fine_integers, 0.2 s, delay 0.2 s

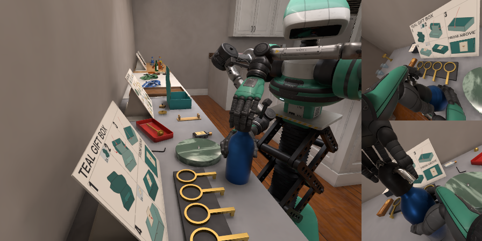R 520 113 906, 59 69 -42, 76 -65 0, 77, tips 15 1 124, 21 92 125, 4 95 125, -12 94 121, -28 91 109. L 528 100 1023, 1 0 -100, -92 -40 -1, 82, tips 17 1 125, 21 -96 126, 4 -96 126, -13 -96 122, -28 -92 108. Base. Camera 996 523 1256, -47 -80 -37, -86 50 1
52040,11310,90598,-21161,-9700,-13499,7700,1477,135,12414,2052,9211,12523,420,9460,12508,-1200,9368,12115,-2761,9069,10866,52784,9963,102266,-26209,17198,-137,8181,1680,80,12518,2102,-9554,12581,387,-9647,12579,-1254,-9561,12167,-2757,-9229,10808,0,0,0

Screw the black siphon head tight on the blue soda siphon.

52033,11288,90578,-21143,-9678,-13495,6190,1629,4748,11631,1930,6425,12407,492,8171,12415,-1131,8655,12151,-2755,9080,10909,51499,10670,100873,-26634,16497,1,5650,1512,-1625,12459,2060,-7609,12544,371,-9529,12559,-1252,-7514,12164,-2745,-7317,10952,-6,12,-1
